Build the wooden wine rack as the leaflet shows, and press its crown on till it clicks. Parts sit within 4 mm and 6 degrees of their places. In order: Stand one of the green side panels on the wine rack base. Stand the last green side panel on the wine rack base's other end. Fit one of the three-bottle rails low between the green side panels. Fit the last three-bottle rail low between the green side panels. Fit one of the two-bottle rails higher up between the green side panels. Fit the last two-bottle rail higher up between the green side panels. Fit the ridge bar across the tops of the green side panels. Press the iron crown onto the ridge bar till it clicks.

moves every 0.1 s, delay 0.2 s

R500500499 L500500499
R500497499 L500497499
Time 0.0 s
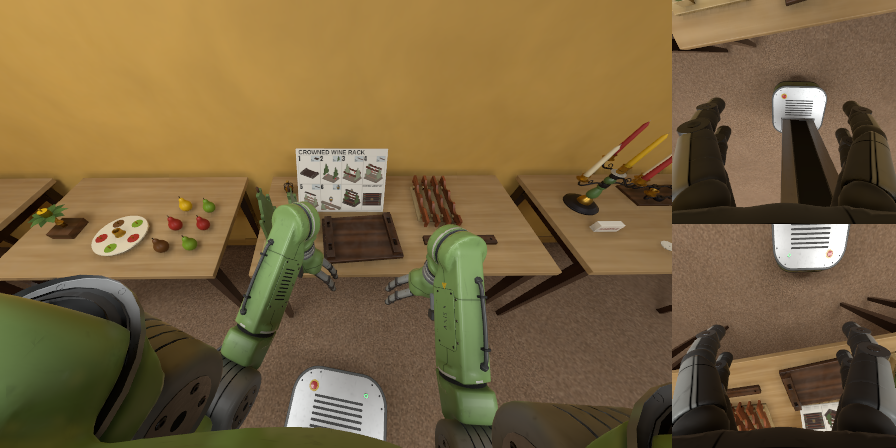C552 R555651303500600500401500516126t518426647i518574647m482574647r482426647e551616231 L481651318500600500599500484126t518574647i518426647m482426647r482574647e454615251

R500490499e500490500 L500490499e500490500
R500482499e500482500 L500482499e500482500
R500476499e500477500 L500476499e500479501
R499475499e500476500 L499475499e500479501
R499477499e500478500 L500477499e500478500
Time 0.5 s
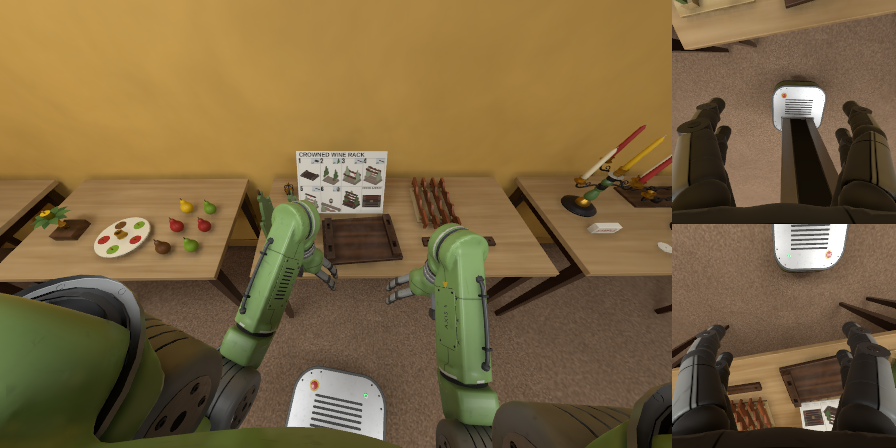C552 R555650303500600500401500516126t518426647i518574647m482574647r482426647e551617231 L481650318500600500599500484126t518574647i518426647m482426647r482574647e454616251

R500483500e500483500 L500483499e500480499
R500491500e500491500 L500491500e500489499
hold
hold
R500499499
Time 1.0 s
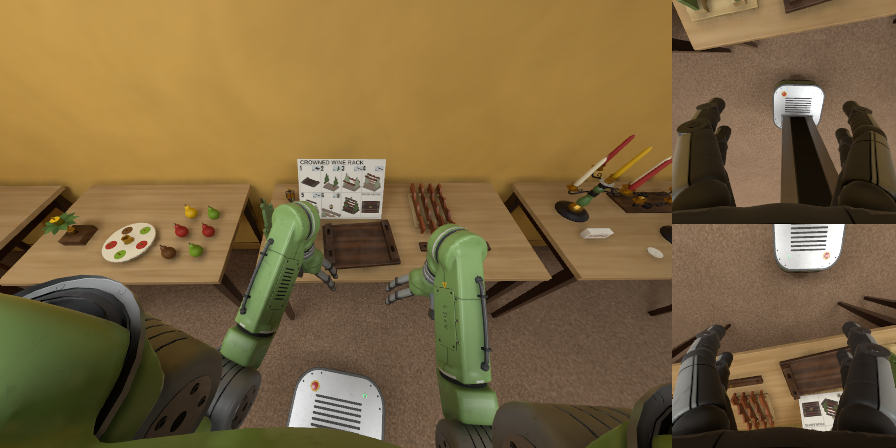C552 R554651303500600500401500516126t518426647i518574647m482574647r482426647e551616231 L481651318500600500599500484126t518574647i518426647m482426647r482574647e454615251

hold
hold
B505503507
B515509522
B528516539
B538523553
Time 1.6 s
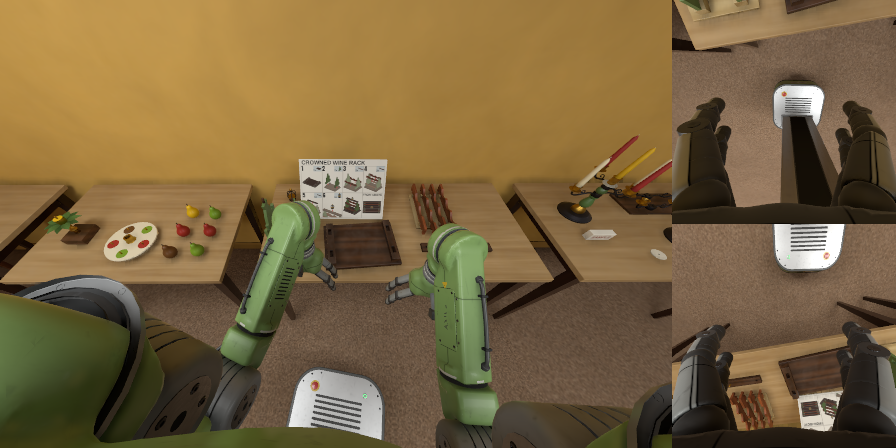C552 R554650303500600500401500516126t518426647i518574647m482574647r482426647e551616231 L480650319500600500599500484126t518574647i518426647m482426647r482574647e454615252

B544528562
B547530565
B546529564
B540525557
B531519546
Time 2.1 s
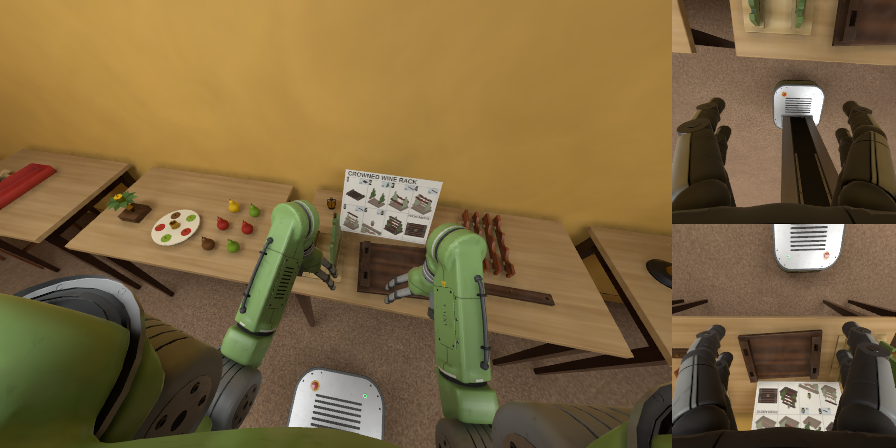C553 R554651303500600500401500516126t518426647i518574647m482574647r482426647e550616231 L480651318500600500599500484126t518574647i518426647m482426647r482574647e453615250

B520512530
B508505513
L504498495
hold
hold
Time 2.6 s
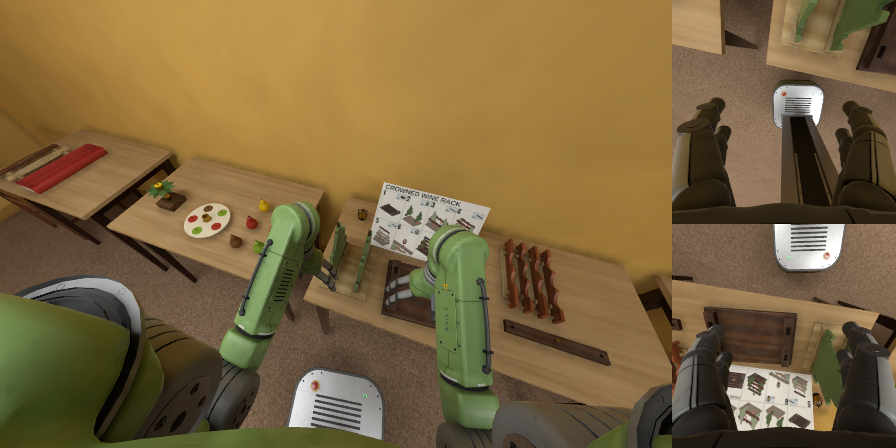C553 R555650301500600500401501516126t518426647i518574647m482574647r482426647e552615228 L481651317500600500599500484126t518574647i518426647m482426647r482574647e455615249

hold
hold
hold
hold
hold
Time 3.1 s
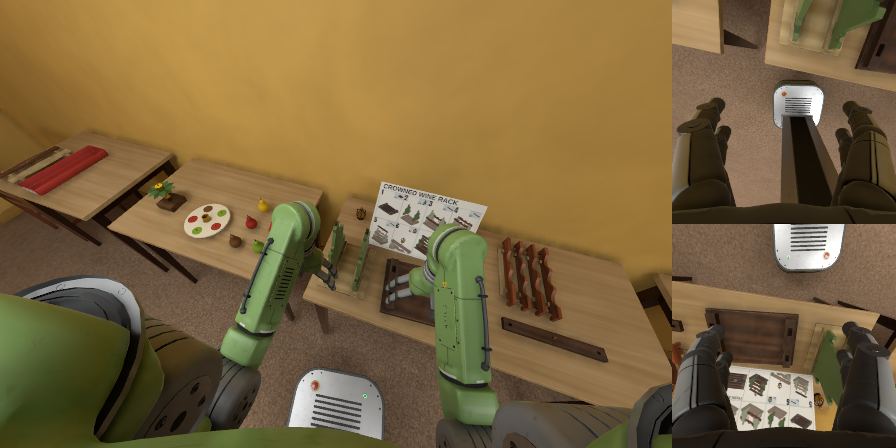C552 R554651303500600500401500516126t518426647i518574647m482574647r482426647e551616231 L480651318500600500599500484126t518574647i518426647m482426647r482574647e454615251

hold
R494500504t500503500i500498500m500497500r500503500 L496500505500499500500t500497500i500503500m500503500r500497500
R486502512t500508500i500492500m500492500r500508500 L489502515500497500500t500492500i500509500m500509500r500491500
R476504522500501500500t500512500i500488500m500488500r500512500 L480505525500493500500t500488500i500512500m500512500r500488500
R468505529500502500500t500511500i500489500m500489500r500511500 L472506531500489500500t500489500i500511500m500511500r500489500
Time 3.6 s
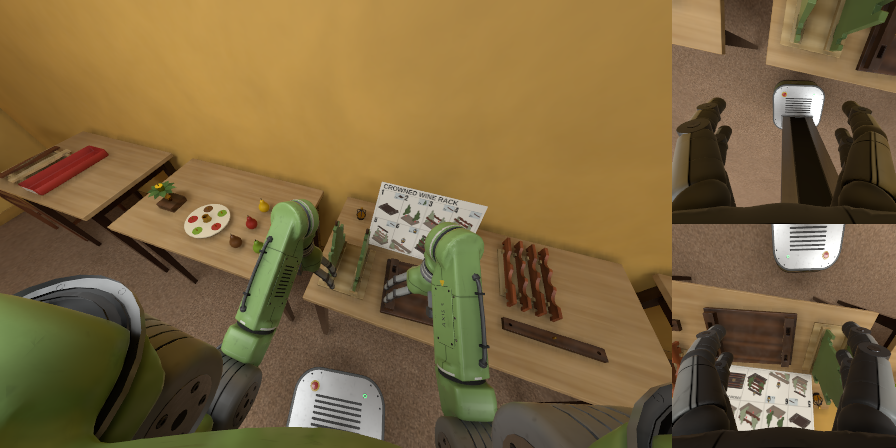C552 R553651304500600500401500516126t518427647i518573647m482573647r482427647e551616233 L480651319500600500599500484126t518573647i518427647m482427647r482573647e454615252

R462505533500503500500t500508500i500489500m500489500r500511500 L466507532500485500500t500492500i500511500m500511500r500489500
R459505535501504501500t500506500i500489500m500489500r500511500 L462507530501482500500t500494500i500511500m500511500r500489500
R458505535501505501500t500505500i500489500m500489500r500511500e487503538 L461507523501481501500t500495500i500511500m500511500r500489500
R458505534501505501500t500505500i500489500m500489500r500511500e485498537 L461507516501481501500t500495500i500511500m500511500r500489500e498503508
R457505534501505501500t500507500i500489500m500489500r500511500e483495537 L462507511501481501500t500493500i500511500m500511500r500489500
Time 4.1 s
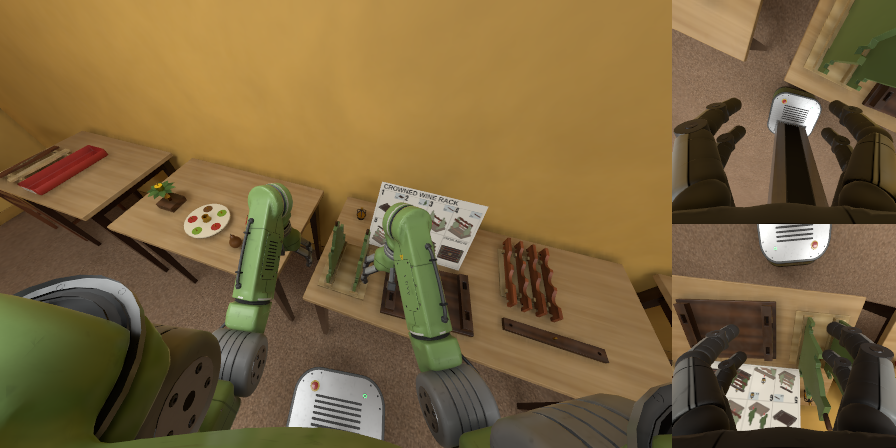C553 R534654320500600499402501521095t518443647i518554647m482554647r482446647e549618248 L462655335501600499599500511095t518557647i518446647m482446647r482554647e455617262

R458505535501505501500t500508500i500489500m500489500r500511500e481494537 L463506507501481500500t500492500i500511500m500511500r500489500e497502505
R458505536502504501500t500509500i500489500m500489500r500511500 L464506503500482500500t500491500i500512500m500512500r500488500
R459505536502503501500t500509500i500488500m500488500r500512500 L465506501500482501500t500491500i500505500m500505500r500495500
R462505533501503501500t500509500i500489500m500489500r500511500 L466506499500481501500t500491500i500505500m500505500r500495500
R466504529t500508500i500495500m500494500r500506500 L467506497500481501500t500492500i500503500m500503500r500497500
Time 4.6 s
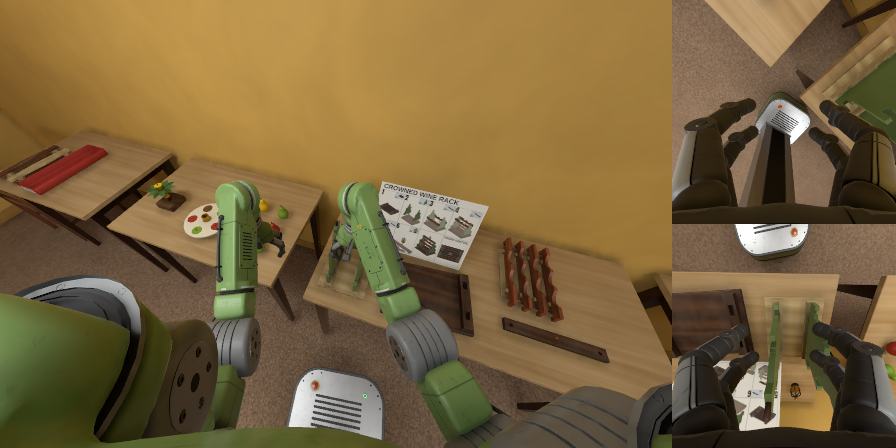C553 R514656338501600499404501529071t518453647i518540647m482540647r482460647e539615269 L444657340501600500591499541071t518547647i518461647m482461647r482540647e452617267

R474502522502501501500t500511500i500496500m500496500r500504500 L467505495500481501500t500496500i500509499m500509499r500491499
R483501515t500505499i500490498m500491498r500509498e490492513 L467505493501482501500t500479495i500532490m500532490r500468490
R492500507t500522494i500467488m500468488r500532488e496495507 L468505492501482501500t500496500i500499500m500499500r500501500e496503500
Rt500503500i500501500m500501500r500499500e499499502 L469505492500481501500i500492501m500492501r500508501e492503503
Rt500501501i500509502m500509502r500491502 L468505492500481500500i500483504m500483504r500517504
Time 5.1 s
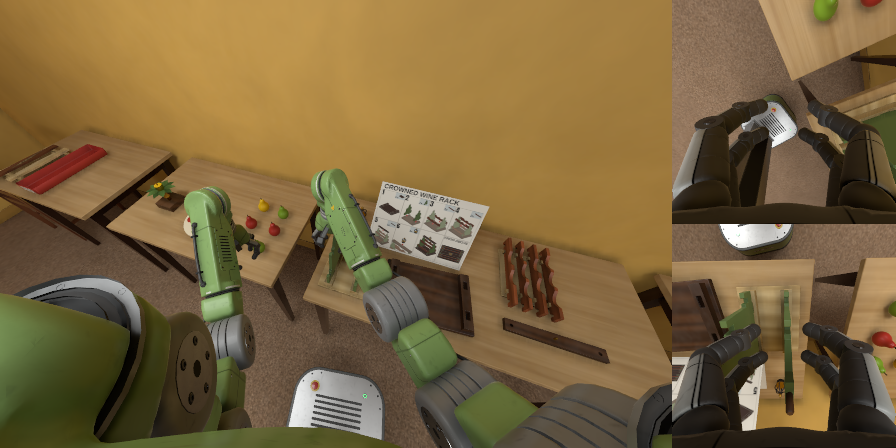C553 R497659352501600499405501532042t518467647i518526646m482526646r482474646e529611283 L424662338500600500568500573031t518528645i518481643m482481643r482519643e449620268

L467505492500482500500
L466505492500482501500
Rt500499500 L466506492500481501500
L465506492500481501500
L463506492500481501500
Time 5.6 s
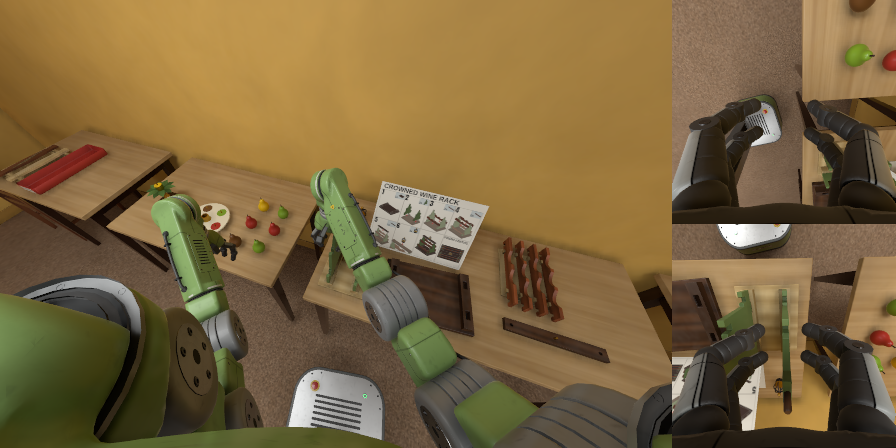C553 R497658353500600500405500532040t518472647i518528647m482528646r482472646e528611284 L407664335501600500542500591051t518533647i518466647m482466647r482534647e443622270

L460507492500481501500
L458507492500482501500
L454508492500482501500
L451509491500482501500
L453508490500486500500
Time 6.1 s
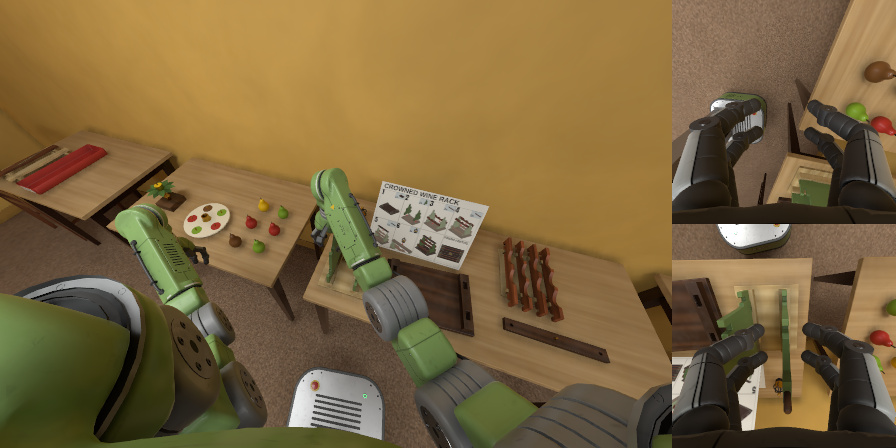C553 R497658353500600500405500532041t518471647i518529647m482529647r482471647e529611284 L386669331500600500508500600051t518533647i518466647m482466647r482534647e434624274

L458507490501491501500
L468505492501495501500
L479503494
L490501496
hold
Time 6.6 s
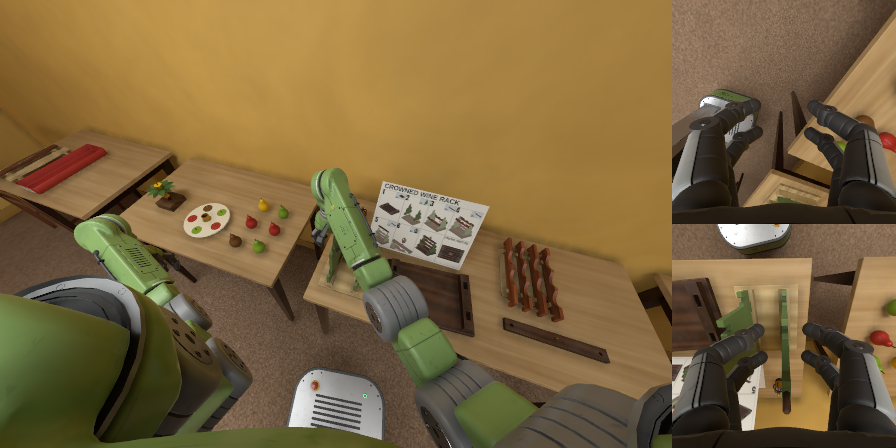C553 R497658353500600500405500532042t518471647i518529647m482529647r482471647e529611284 L362674326501600500485500599051t518533647i518466647m482466647r482534647e421623278

L501499499
hold
hold
hold
R501499498 L501498498
hold
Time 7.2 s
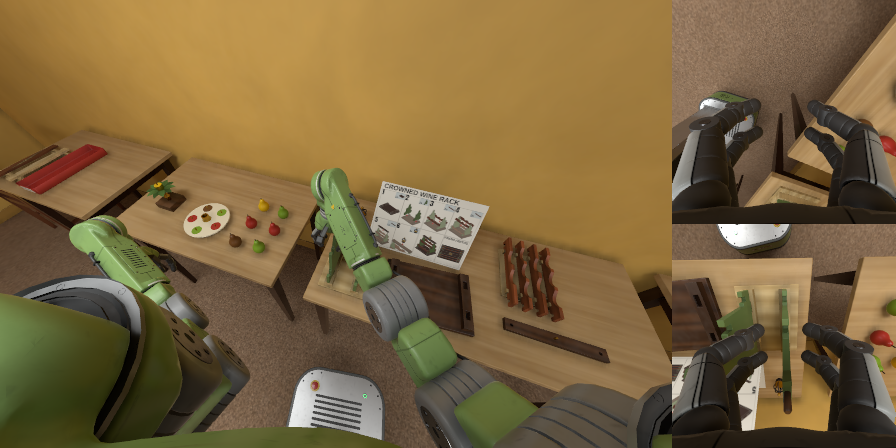C553 R497658353500600500405500532042t518471647i518529647m482529647r482471647e529611284 L360674326500600500485500599051t518533647i518466647m482466647r482534647e419622278

hold
R501499498
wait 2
R502502504t500505500i500495500m500495500r500505500 L501499498
R503506510t500510500
R505510517t500505500i500495500m500495500r500505500
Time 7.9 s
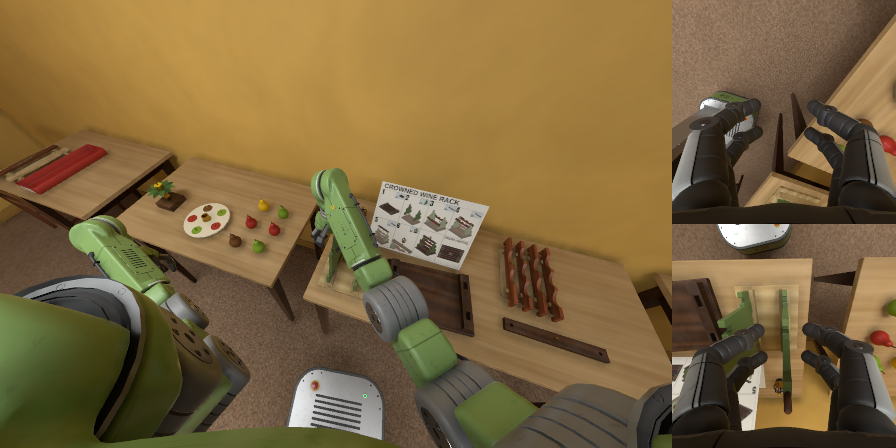C553 R497658353500600500405500532042t518471647i518529647m482529647r482471647e529611283 L360674326500600500485500599051t518533647i518466647m482466647r482534647e419622278

R507514521t500505500i500495500m500495500r500505500e500492517
R509515523i500495500m500495500r500505500
R509514522t500505500i500495500m500495500r500505500
R508511518t500505500i500495500m500495500r500505500
R506507512t500505500i500495500m500495500r500505500
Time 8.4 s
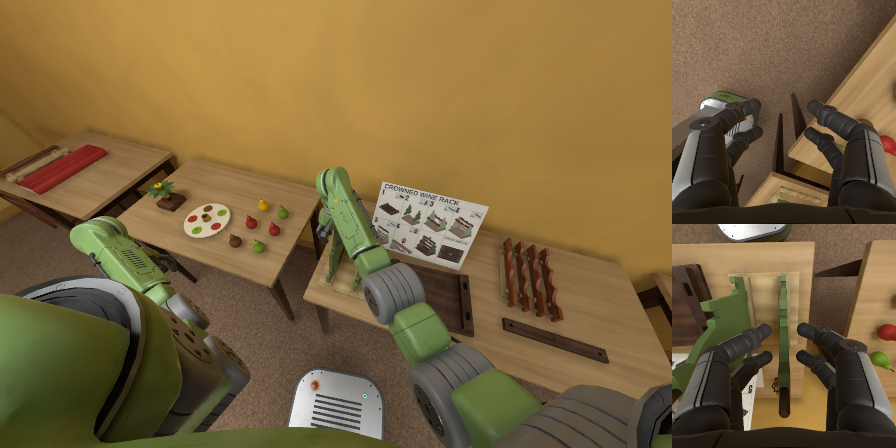C553 R499665362500600500405500532026t518480647i518522647m482522647r482478647e529609291 L360675326500600500485500599051t518533647i518466647m482466647r482534647e419623278

R503503505t500505500i500495500m500495500r500505500
R502501500t500505500i500495500m500495500r500505500
Rt500505500i500495500m500495500r500505500
Rt500505500i500495500m500495500r500505500
Rt500500499i500499500m500499500r500505500
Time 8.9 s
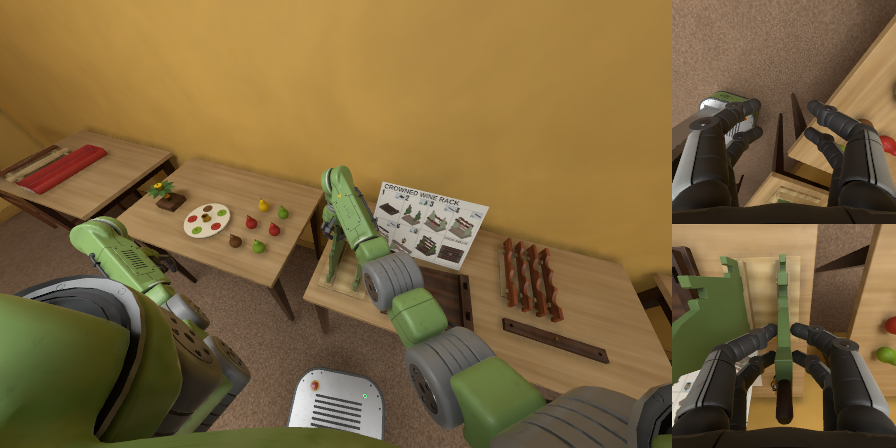C553 R502669368500600500405500532011t518487647i518515647m482515647r482485647e529607296 L360675326500600500485500599051t518533647i518466647m482466647r482534647e419623278

R501498499t500509496i500487495m500487495r500512495
R501494499t500528483i500461475m500462475r500537476
R501487499t500541469i500446450m500447450r500551451
R501480498t500544462i500445440m500445441r500554441
R501476498t500543463i500445441m500445442r500553443
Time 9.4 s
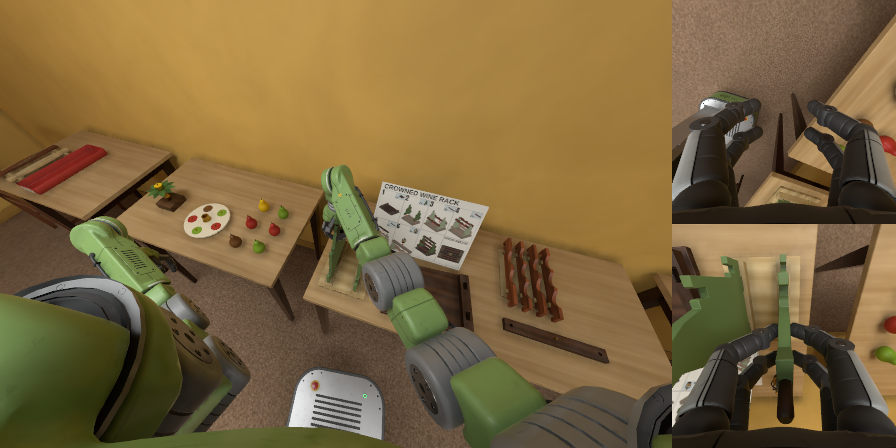C553 R502668368500600500405500532005t518490646i518512646m482511646r482490646e529607295 L360675326500600500485500599051t518533647i518466647m482466647r482534647e419623278

R501477498m500446443r500553445
R501482498t500541465m500445443r500552446
R500491498
hold
R501498499
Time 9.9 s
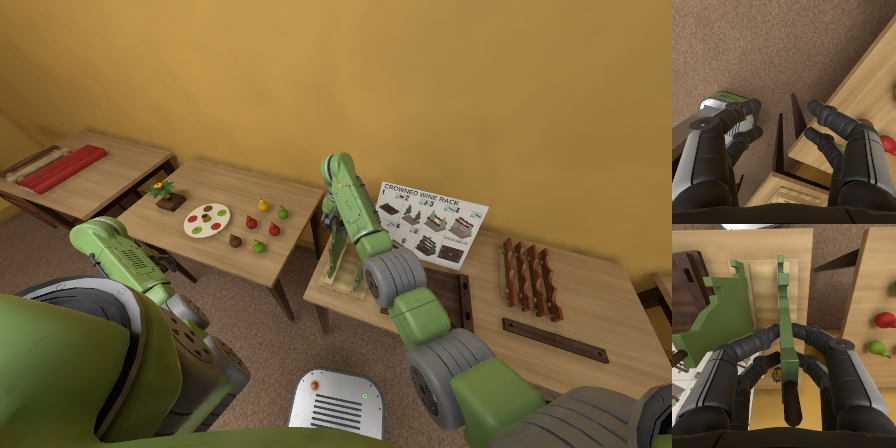C553 R502658368500600501405500532004t519492645i518512646m482511645r482491645e529603296 L360675326500600500485500599051t518533647i518466647m482466647r482534647e419623278

hold
hold
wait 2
R502498498
hold
hold
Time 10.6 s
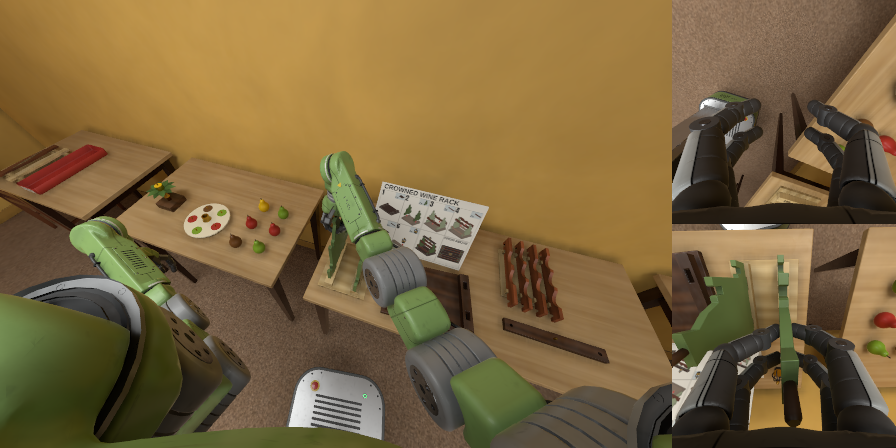C553 R502658368500600500405500532004t519492644i518512646m482511645r482491645e529603296 L360675326500600500485500599051t518533647i518466647m482466647r482534647e419623278

hold
R501498490
R500497480t500541467i500445441
R499496469
R498494460 L501498498
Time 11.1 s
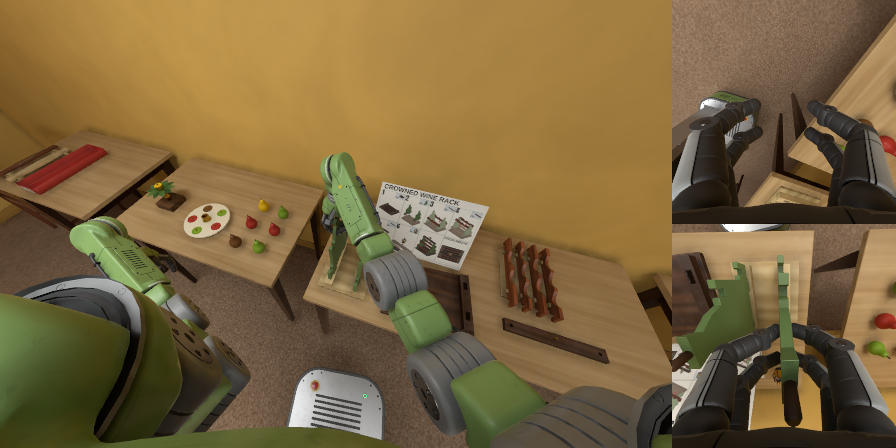C553 R502658366500600500405500532004t519492644i518512646m482511645r482491645e529604294 L360675326500600500485500599051t518533647i518466647m482466647r482534647e419622277

R497494452499499500500
R496494448
R495494446499499501500
R496494446
R497495446
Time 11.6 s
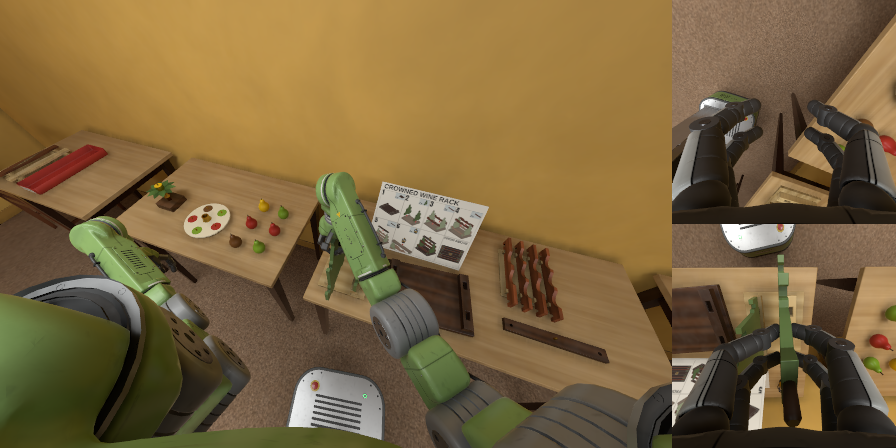C553 R500655343499600501405499531004t519491645i518512646m482511645r482491645e532612277 L360674326500600500485500599051t518533647i518466647m482466647r482534647e419622278

R498496446499499500500e512501462
R502497446e515500461
R507497447499499500500e518500461 Le500498500
R515500454499499501500e521502464
R523502464499499501500e521505468
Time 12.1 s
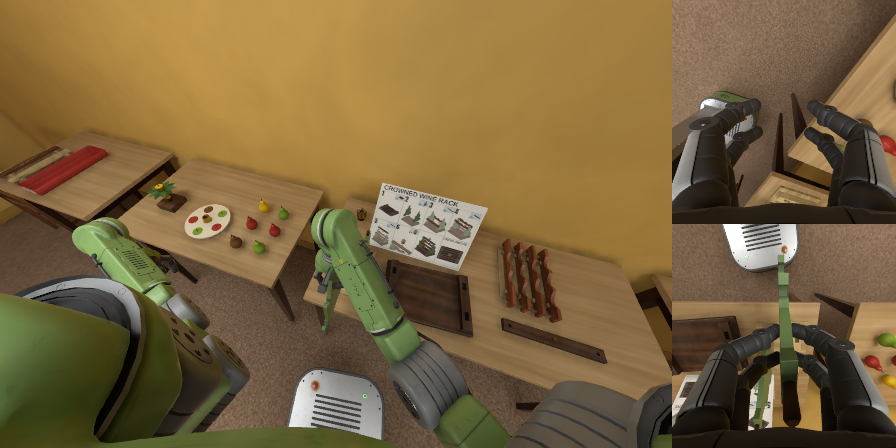C553 R499654318498600501405498530004t519491645i518512646m482511645r482491645e539617255 L360676326500600500485500599051t518533647i518466647m482466647r482534647e419623278

R532504478e519505474
R539505491499499500500e515504481
R544505505i500445440m500445442r500552447e509502488
R547505516499499500500e504500498
R546503525
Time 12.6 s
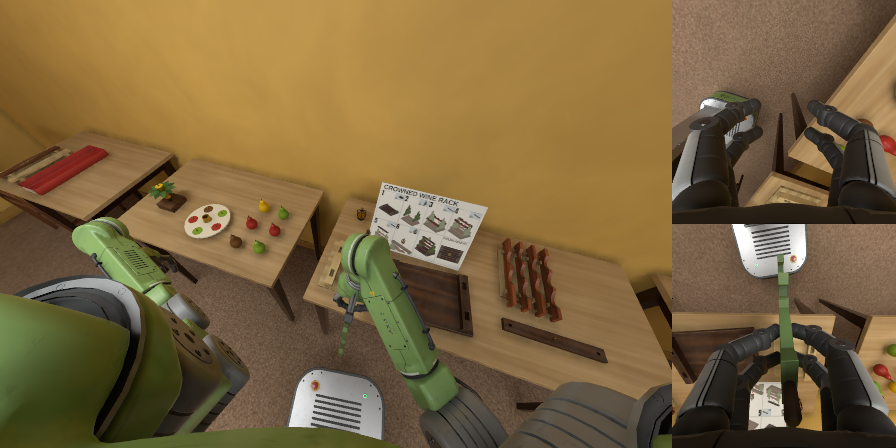C552 R512655303496600501404496528004t519492645i518512646m482511645r482491645e550619238 L360676326500600500485500599051t518533647i518466647m482466647r482534647e419623279

R544501530500499500500
R542499534
R540499536501499500500
R538498538501499500500
R537498539
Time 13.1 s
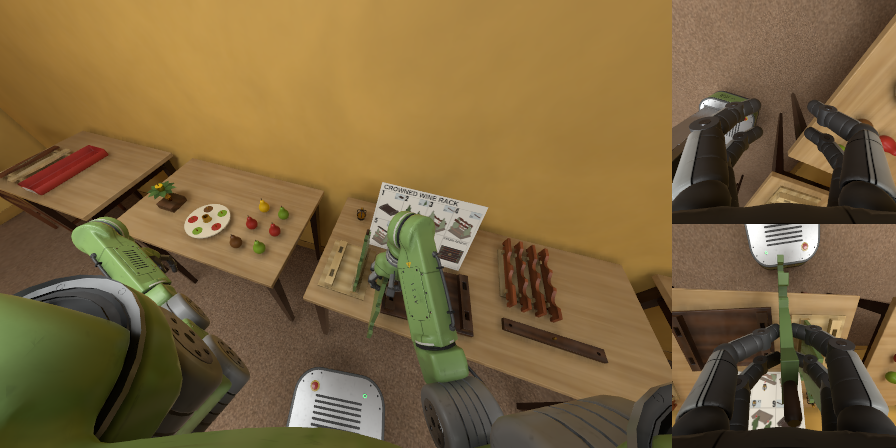C553 R538657318495600500404495527004t519492645i518512646m482511645r482491645e550618244 L360675326500600500485500599051t518533647i518466647m482466647r482534647e419623278

R535498539501499500500
R532500536e509492536
R526501530e508493529
R519504522e506496521
R511509512
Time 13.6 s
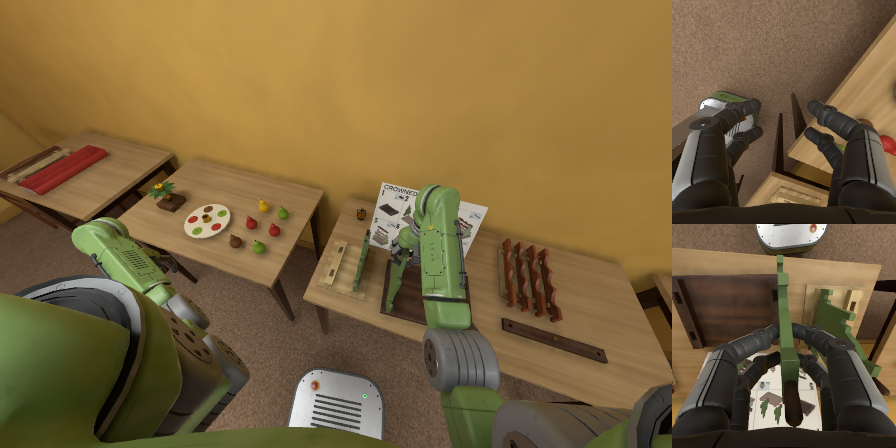C553 R555657338494600499403495525004t519492645i518512646m482511645r482491645e553615262 L360676326500600500485500599051t518533647i518466647m482466647r482534647e419623278

R504512504
R501509499
hold
Rt500541468i500445439
hold
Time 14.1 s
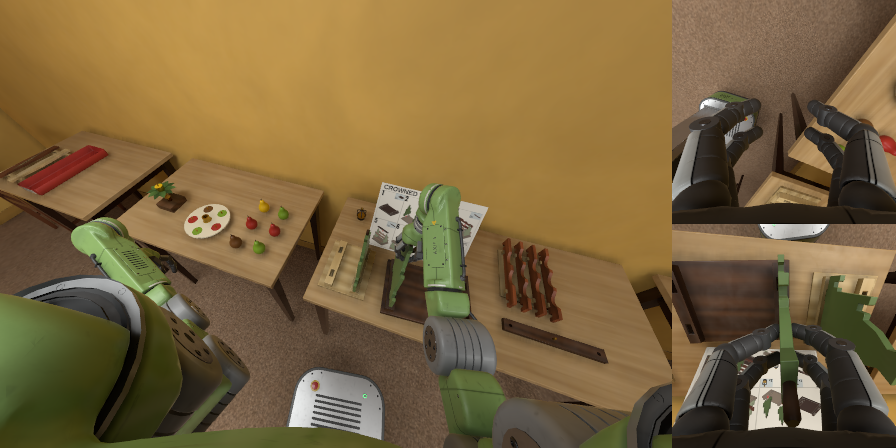C553 R559662343494600500403495525004t519492645i518512646m482511645r482491645e555615268 L359675326500600500485500599051t518533647i518466647m482466647r482534647e419623278

hold
hold
hold
R500499499
hold
R501498499
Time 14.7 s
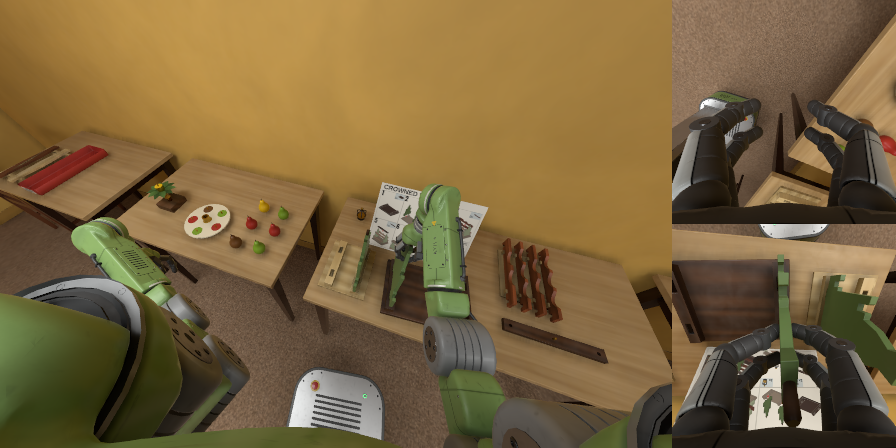C553 R559662343495600500403495525004t519491645i518512646m482511645r482491645e555616268 L359676326500600500485500599051t518533647i518466647m482466647r482534647e419623278

hold
R501499499
hold
R501500498500499499500
R501502498
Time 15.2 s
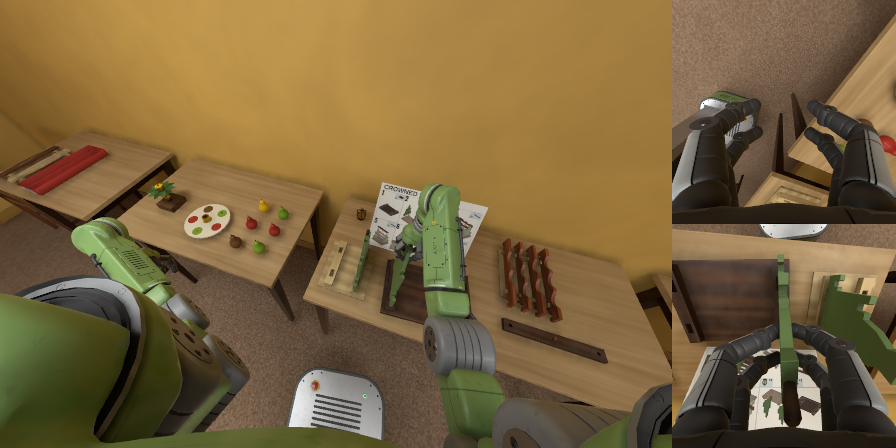C553 R559662343495600500403495525004t519491645i518512646m482511645r482491645e555616268 L359676326500600500485500599051t518533647i518466647m482466647r482534647e419623278

R501503498
R501504499
R501505499
R501505499
R501504499
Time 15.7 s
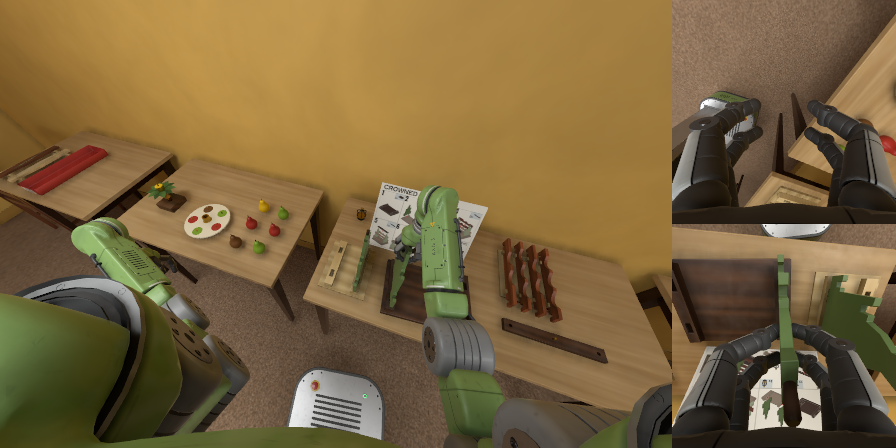C553 R559664343496600500403496524004t519491645i518512646m482511645r482491645e555617268 L359676326500600500485500599051t518533647i518466647m482466647r482534647e419623278

R501504498
R501504498t499540469m500445441
R501504499
R501504499
R501504499
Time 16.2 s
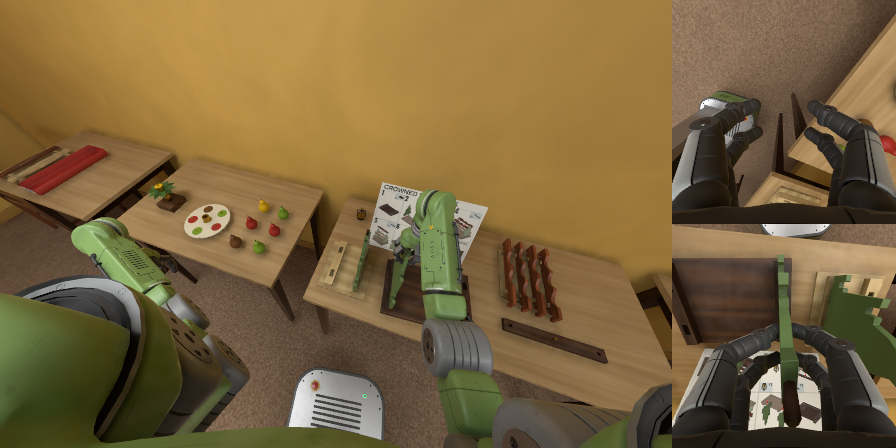C553 R559667343496600500403496524004t518491645i518512646m482511645r482491645e555618267 L359676326500600500485500599051t518533647i518466647m482466647r482534647e419623278

R500505498
R501503499
R501499499
hold
hold
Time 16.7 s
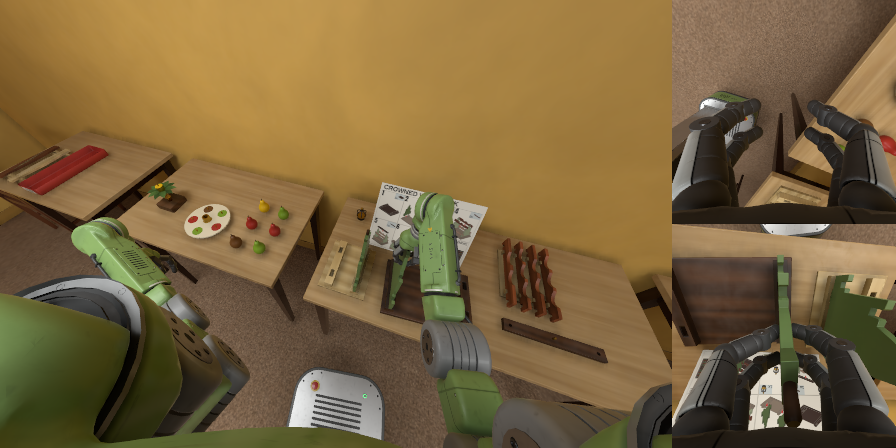C552 R559669343496600501403496524004t518491645i518512645m482511645r482491645e555619267 L360676326500600500485500599051t518533647i518466647m482466647r482534647e419623278

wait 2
R501499499
R501500499t501536475i500448450m500449452r500548458
R501499499t500517492i500472485m500473486r500525487
Rt500499500i500500501m500500501r500501500
Ri500501500m500501500r500499500
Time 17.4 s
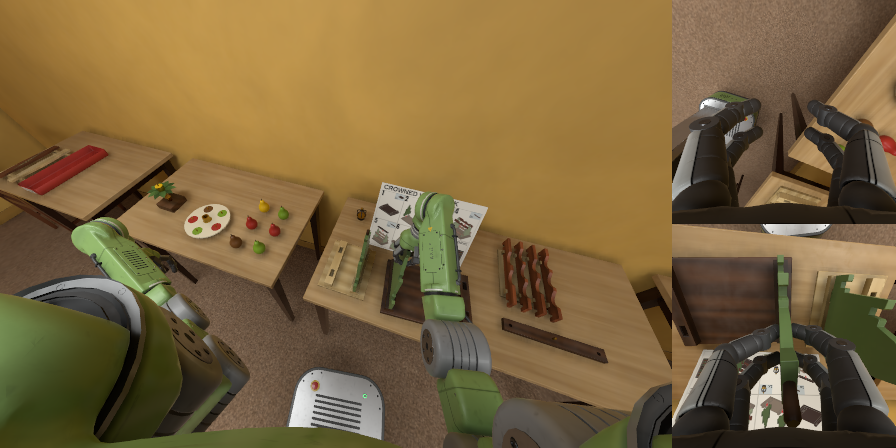C553 R559669343496600500403496524004t518491645i518511646m482511645r482491645e555619267 L360676326500600500485500599051t518533647i518466647m482466647r482534647e419623278

Rt500499499i500501499m500501499
Rt500499499i500501499m500501499r500499499
R501499499t500496499i500503499m500503499r500496499
R501492499t500487501i500510500m500511500r500488500
R501484498t500484501i500515500m500515500r500483501
R500481494t500488502i500512501m500512501r500487502
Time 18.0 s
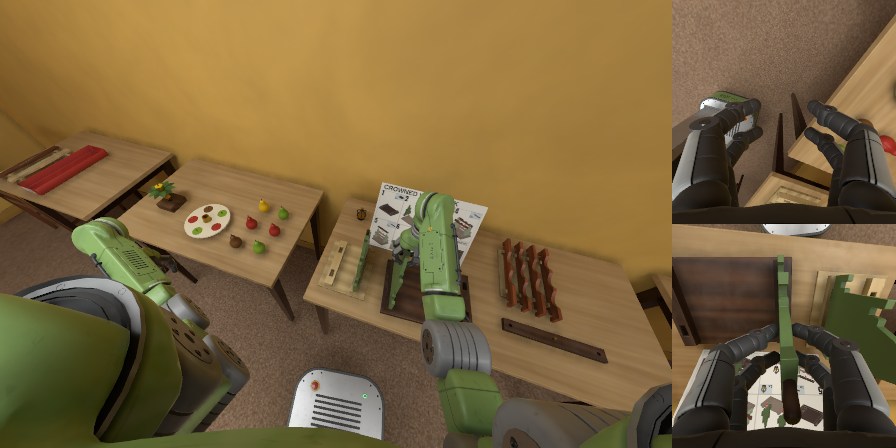C553 R559668343496600500403496524012t518487645i518515646m482515646r482487645e555619267 L360676326500600500485500599051t518533647i518466647m482466647r482534647e419623278

R498483489t500494501
R494488478500500499500
R490494467r500499500
R483498464500501499500t500499500
R477500469
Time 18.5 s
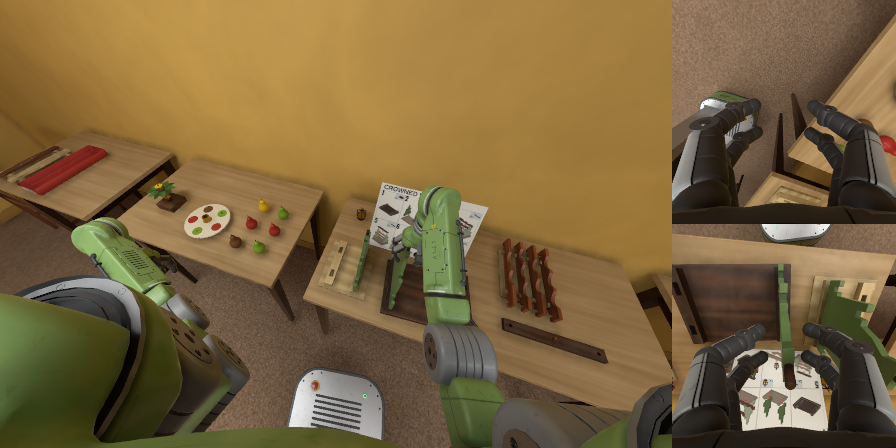C553 R558661340496600501403496524041t518472647i518529647m482528646r482472647e554616263 L359676326500600500485500599051t518533647i518466647m482466647r482534647e419623278

R471500483499502499500
R467500499499503499500
R462500516499503499500
R459499527500504499500
R461499530500504500500
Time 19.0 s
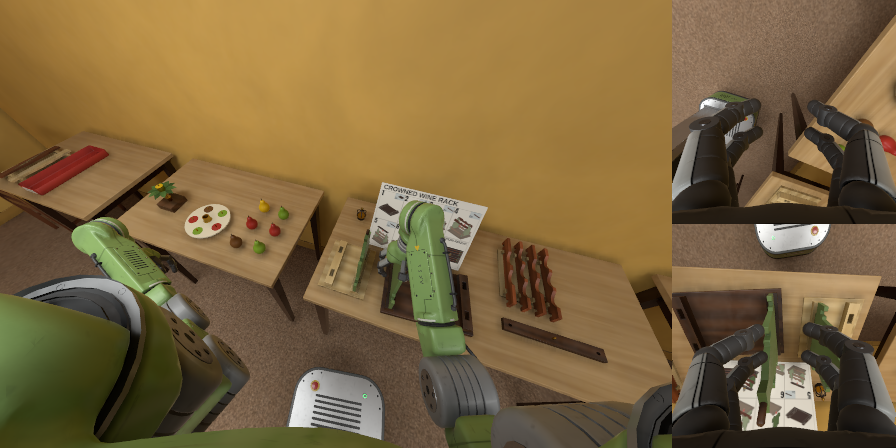C552 R546660328498600501404498527042t518471647i518529647m482529647r482471647e550618254 L360675326500600500485500599051t518533647i518466647m482466647r482534647e419623279

R466500529500503500500
R473500523
R481500515
R491500508
hold
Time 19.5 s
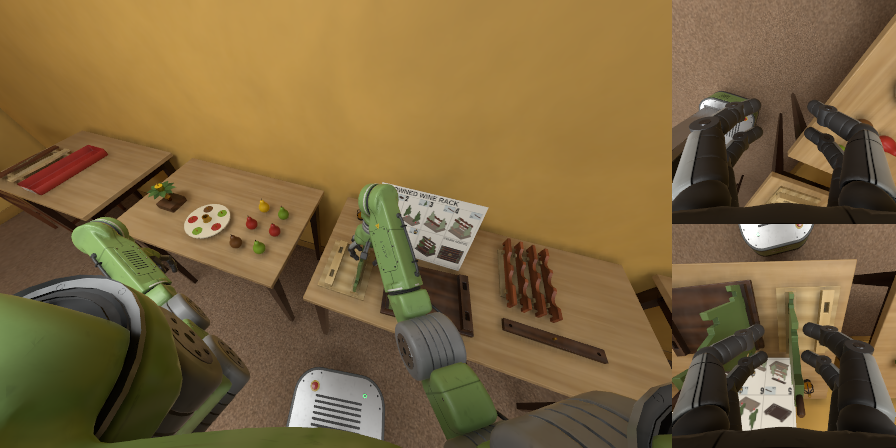C553 R525660342501600500406501533042t518471647i518529647m482529647r482471647e543617269 L360676326500600500485500599051t518533647i518466647m482466647r482534647e419623278

hold
hold
hold
hold
hold
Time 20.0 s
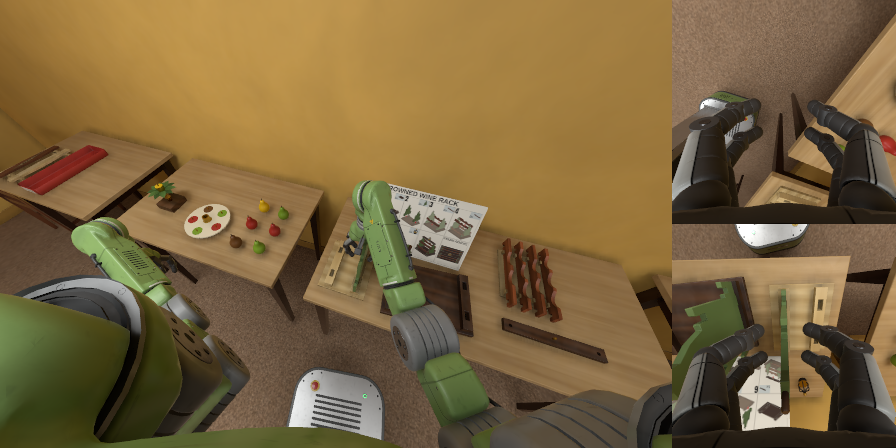C553 R522660345500600500405500533042t518471647i518529647m482529647r482471647e542617272 L360675326500600500485500599051t518533647i518466647m482466647r482534647e419623278

R502503503t500502500i500498500m500498500r500502500e500498504
R504506509t500505500i500495500m500495500r500505500e500498508
R507510516i500495500r500505500e500499512
R509514520t500505500i500495500m500495500r500505500
R509515522t500505500i500495500m500495500r500505500
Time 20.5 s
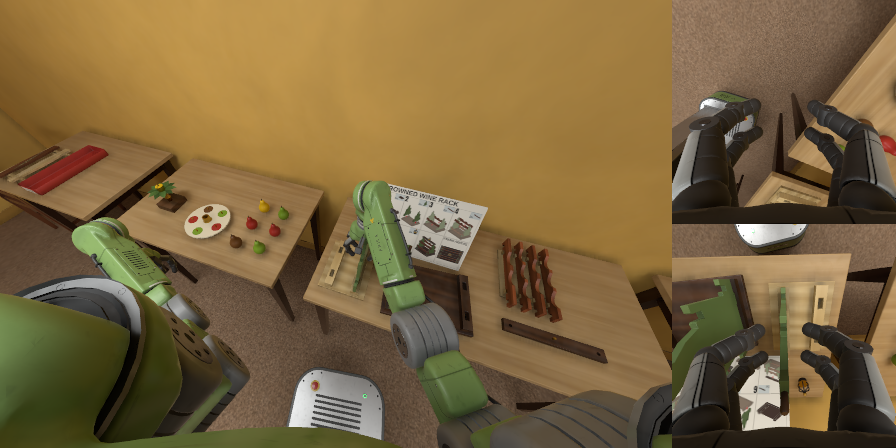C553 R523662347500600500405500533039t518473647i518527647m482527647r482473647e542616274 L360676326500600500485500599051t518533647i518466647m482466647r482534647e419623278

R509514522t500505500i500495500m500495500r500505500
R507511517t500505500i500495500m500495500r500505500
R505507511t500505500i500495500m500495500r500505500
R504503504t500505500i500495500m500495500r500505500
R502500500t500505500i500495500m500495500r500505500
